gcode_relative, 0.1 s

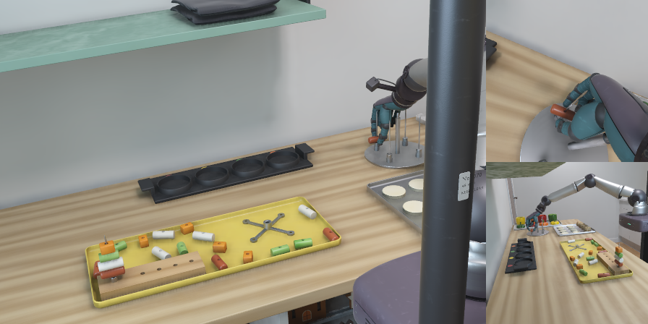R 759 -235 865, 7 20 -98, 99 -16 4, 12, tips 15 27 124, 16 66 125, 6 43 72, -10 41 65, -22 40 58. Base. Camera -553 526 1498, 87 -26 -41, -32 -94 -9

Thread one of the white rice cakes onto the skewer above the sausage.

G91 G1 X0.0 Y-0.2 Z1.0 A0.0 B0.0 C0.0 S13.0
